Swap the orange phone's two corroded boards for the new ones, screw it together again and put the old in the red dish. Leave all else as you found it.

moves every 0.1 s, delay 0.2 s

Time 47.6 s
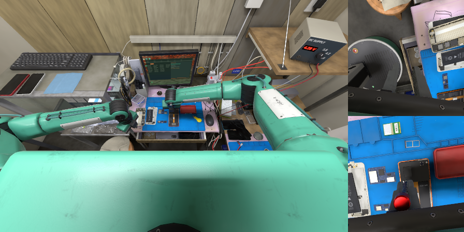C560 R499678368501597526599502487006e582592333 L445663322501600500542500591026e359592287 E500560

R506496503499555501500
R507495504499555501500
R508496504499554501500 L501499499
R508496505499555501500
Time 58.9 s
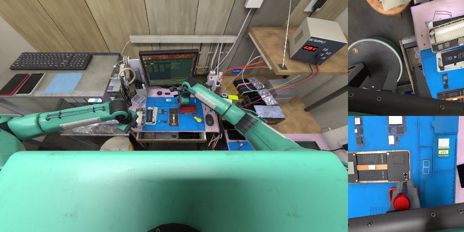C560 R512680376474597499485497599006e591624309 L445663322501600500542500591026e359592287 E500560

hold
hold
hold
R502503499500488500500
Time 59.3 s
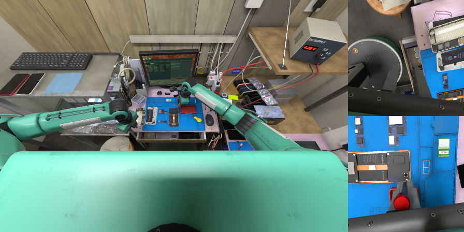C560 R512681376474597499485497599006e591624309 L445663322501600500542500591026e359592287 E500560

R502505498500474499500
R502505499501459498500
R502505499501447497500
R501505499501441497500
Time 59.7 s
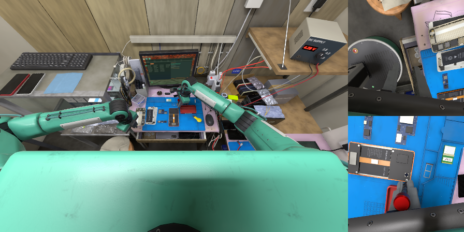C560 R512681376476597491453496588006e589621314 L445663322501600500542500591026e359592287 E500560

R501505499501439498500e473483518
R501505498502439498500
R501505498502440498500
R501505498502439498500
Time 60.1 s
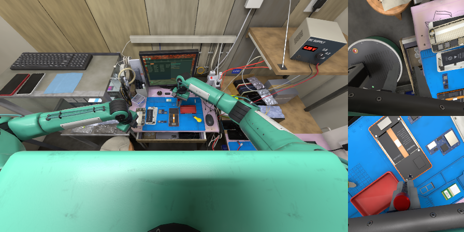C560 R512681377493597478402498521006e579613322 L445663322501600500542500591026e360592287 E500560

R501505498501439499500
R501505498501439499500
R501505498501440499500
R501505498502440499500
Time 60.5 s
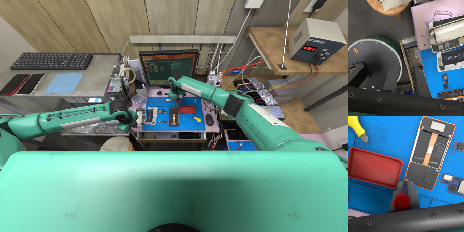C560 R511681377514598483422500438006e573606327 L445663322501600500542500591026e360592287 E500560

R501505497502439499500
R502505497501439499500
R502505497501439499500
R502505498500439499500e517492502
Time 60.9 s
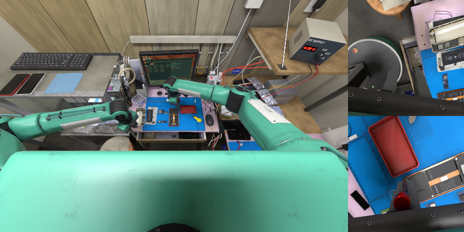C560 R511681376523597502497503400006e576601330 L445663322501600500542500591026e360592287 E500560

R502505497500440498500e519492501
R502505497500439498500
R502505497500440499500
R503505498500440499500
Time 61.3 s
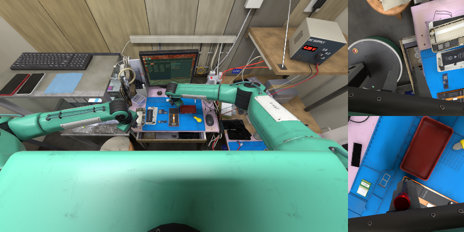C560 R511681376515596522576503435006e584595331 L445663322501600500542500591026e360592287 E500560

R503505498500439498500
R503505498501439498500
R503505498501441498500
R503505498501451498500
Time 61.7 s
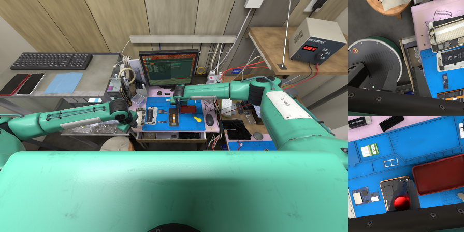C560 R512681376494596527599502516006e594588332 L445663322501600500542500591026e359592287 E500560

R503505498500464498500
R503505498500481498500
R502505498499493499500
hold
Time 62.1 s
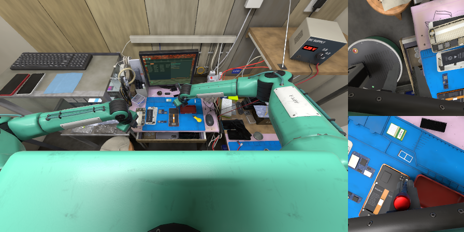C560 R512681376482596522577500564006e597583332 L445663322501600500542500591026e359592287 E500560

hold
hold
R501502498
R500499499499503499500
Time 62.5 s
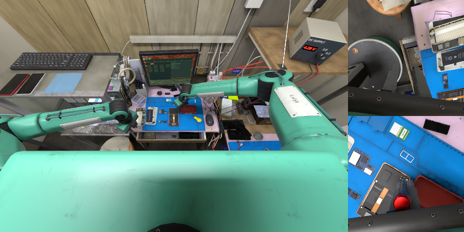C560 R512681376482596521576500565006e597583332 L445663322501600500542500591026e359592287 E500560

R500498499499512499500
R500498499499524500500
R500498498499539501500
R500498498499551501500
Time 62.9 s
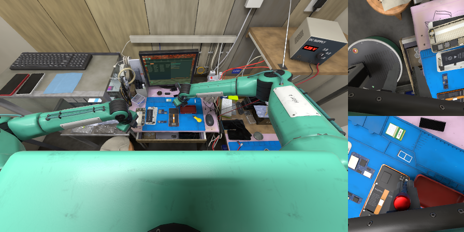C560 R512680376486596523586500550006e596584332 L445663322501600500542500591026e359592287 E500560

R499498500499556501500
R499500500499557501500
R499500500499558502500
R500499499499557502500
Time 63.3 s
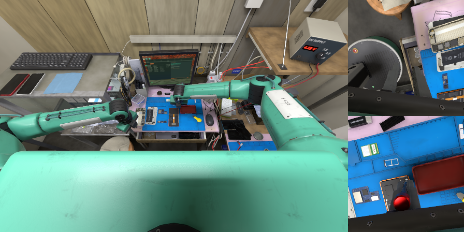C560 R511680376505597525597502474006e589591331 L445663322501600500542500591026e359592287 E500560

R501499499499557501500
R501499499499557501500
R501499500499558501500
R501499500499557501500
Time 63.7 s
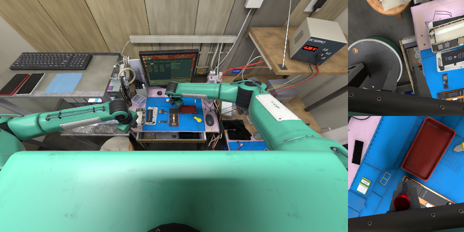C560 R511680376520597513545502411006e580597331 L445663322501600500542500591026e360592287 E500560

R501499500499557501500
R501499500500557501500
R502499499500557501500
R502499499499557502500
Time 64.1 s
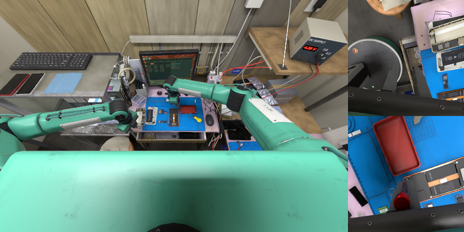C560 R511680376521597493463501407006e574602329 L445663322501600500542500591026e360592287 E500560

R502499500499557502500e500514492
R501500500499558501500
R501500499499557501500
R501499499499557501500
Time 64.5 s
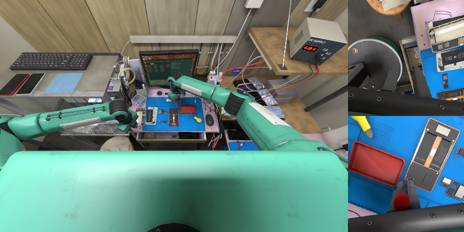C560 R511680376507598479406499466006e575608326 L445663322501600500542500591026e360592287 E500560

R502499498499558502500
R502499498499557502500
R502499498499557501500
R501499499499556501500e516520480
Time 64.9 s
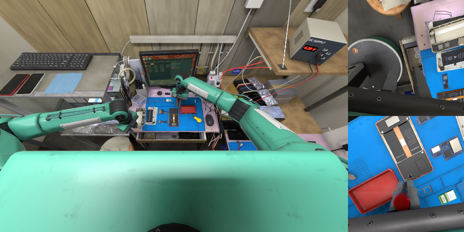C560 R512680376487597481412497547006e583614320 L445663322501600500542500591026e360592287 E500560

R501500499499549502500
R501501498499542502500
R501502499499531501500
R501502499499521500500
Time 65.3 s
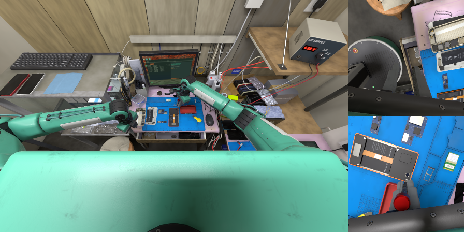C560 R512681376475597494466497594006e590622312 L445663322501600500542500591026e359592287 E500560

R501502499500510500500
R501501499500503500500
hold
hold
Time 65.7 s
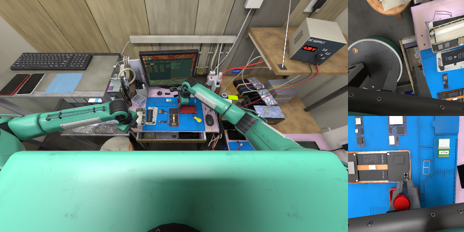C560 R512681376474597499485497599006e591624310 L445663322501600500542500591026e360592287 E500560

hold
hold
R502503498500488499500
R502505498501474499500
R502505499501458498500
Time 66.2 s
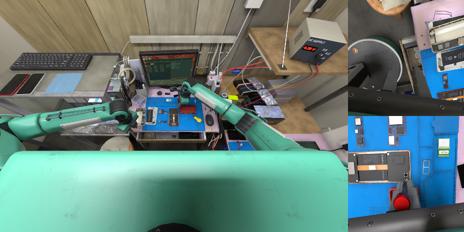C560 R512681376474597498484498599006e591623311 L445663322501600500542500591026e360592287 E500560

R502505499501446498500
R501505499501440497500
R501505499502439497500
R501505498502439498500
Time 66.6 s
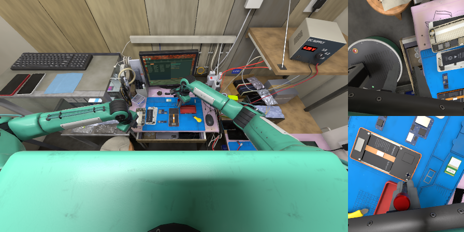C560 R512681377481597484428497569006e585616319 L445663322501600500542500591026e360592287 E500560

R501505498502439498500
R501505498501439498500
R501505498501440498500e482491508
R501505498501440499500
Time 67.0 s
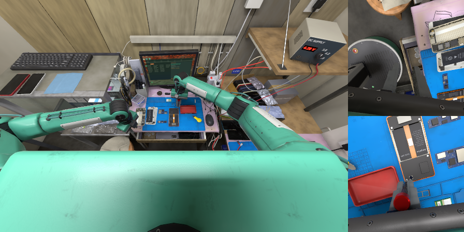C560 R511681377502598478401499488006e576608326 L445663322501600500542500591026e360592287 E500560

R502505498501439499500
R502505497501438499500
R502505497501439499500
R502505498501439499500
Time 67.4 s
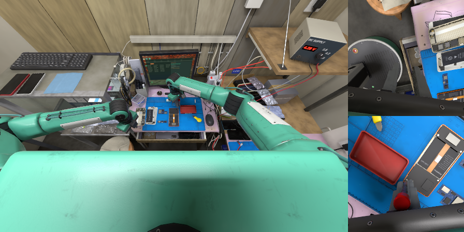C560 R511680377519598489445502416006e574603329 L445663322501600500542500591026e360592287 E500560

R502505498500438498500
R502505497500439498500
R502505497501439498500
R503505498500439499500
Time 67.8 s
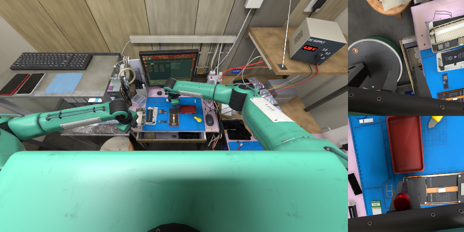C560 R511680376522597510530503405006e579597331 L445663322501600500542500591026e360592287 E500560

R503505498500438498500
R503505498500438498500
R503505498500440498500
R503505498500440498500
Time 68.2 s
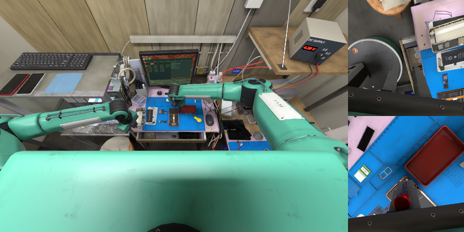C560 R511681376507596526593503463006e589590332 L445663322501600500542500591026e360592287 E500560

R504505498501441498500
R504505498501451498500
R503505499500465498500
R503505499500480498500
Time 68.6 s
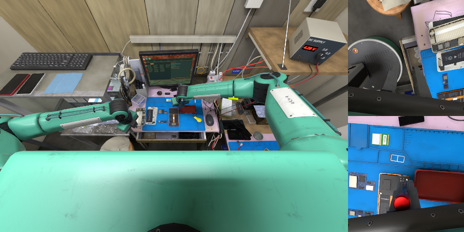C560 R512681376487596525590501544006e596584332 L445663322501600500542500591026e359592287 E500560

hold
R503505498499498499500
hold
hold
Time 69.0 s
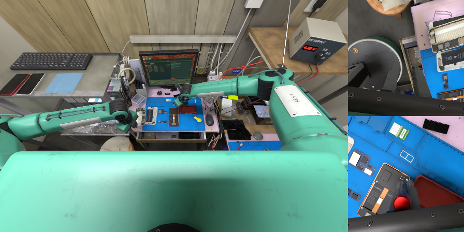C560 R512681376482596522577500564006e597582332 L445663322501600500542500591026e360592287 E500560

hold
R501502499
R501499499499502499500
R500498499499512499500
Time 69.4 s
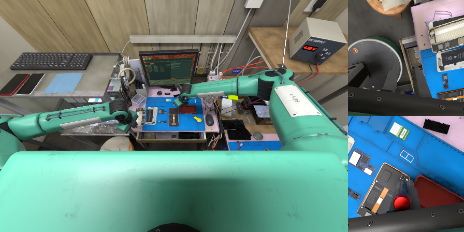C560 R512681376482596521576500564006e597582332 L445663322501600500542500591026e359592287 E500560

R500498499499524500500
R500498500499539501500
R500498500499551501500
R500499499499557501500
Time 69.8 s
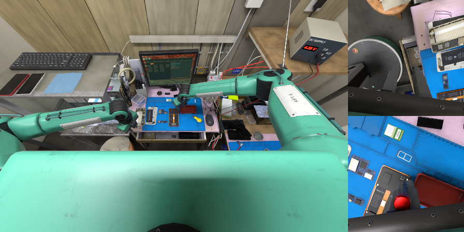C560 R512680375488596524590501544006e595584332 L445663322501600500542500591026e359592287 E500560

R500499500499558501500
R500500500499558501500
R500499500499559501500
R501499499499559501500
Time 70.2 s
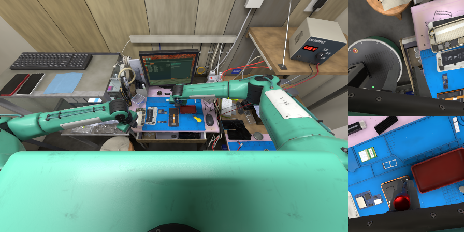C560 R511680376507597525593502463006e587591332 L445663322501600500542500591026e360592287 E500560

R501499499499558502500
R501499500499557502500
R501499500499557501500
R501499500499558501500
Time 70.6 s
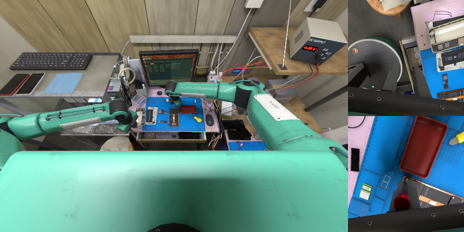C560 R511680376521597510533502405006e578598331 L445663322501600500542500591026e360592287 E500560

R501500499499558501500
R502499500499559501500e493514493
R502499499499558501500
R501499499500558502500
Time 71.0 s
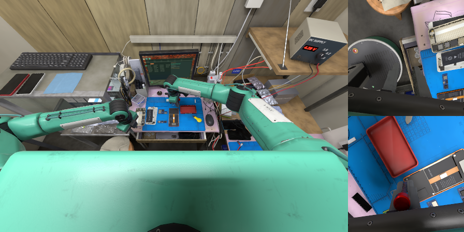C560 R512680376520597489450501413006e574603329 L445663322501600500542500591026e360592287 E500560

R501499499500558501500
R501499499499557501500
R502499499499558502500
R502500499499558502500
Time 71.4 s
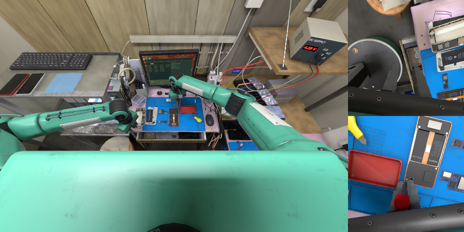C560 R511680376503598478402499481006e578608325 L445663322501600500542500591026e360592287 E500560

R502500499499556502500e518519483
R501500499499550501500
R501501498499543501500
R501501498499532501500
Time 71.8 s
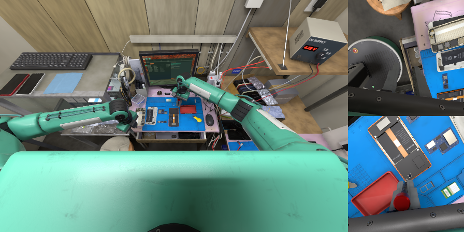C560 R512680376484597483420497560006e586616318 L445663322501600500542500591026e359592287 E500560

R501502498499521501500
R501502499499510500500
hold
R501501499500500500500
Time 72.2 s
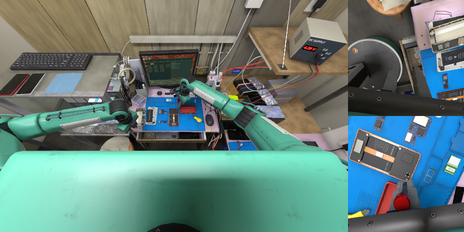C560 R512681376477597490451497587006e589619315 L445663322501600500542500591026e359592287 E500560

hold
hold
R502503498501488499500
R502505498501474499500
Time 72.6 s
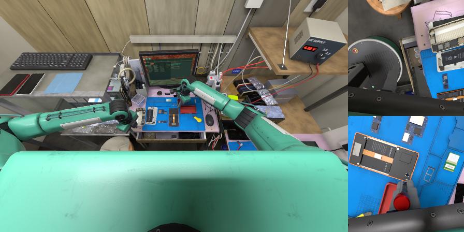C560 R512681376476597490453497588006e590619315 L445663322501600500542500591026e360592287 E500560

R501505498501459498500
R501505498501448497500
R501505498501443497500
R501505498501442498500
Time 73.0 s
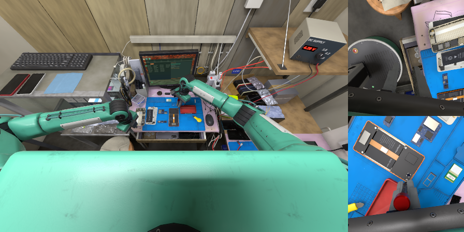C560 R512681376483597483420497560006e584614321 L445663322500600500542500591026e359592287 E500560

R501505498501440498500
R501505498502440498500
R501505497502441498500
R502505497501442499500
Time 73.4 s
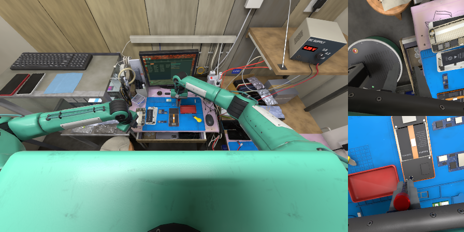C560 R512681377503598478402499481006e576607327 L445663322501600500542500591026e360592287 E500560

R502505498500442499500e494494504
R502505498501441498500
R502505497501442498500
R502505497501442499500
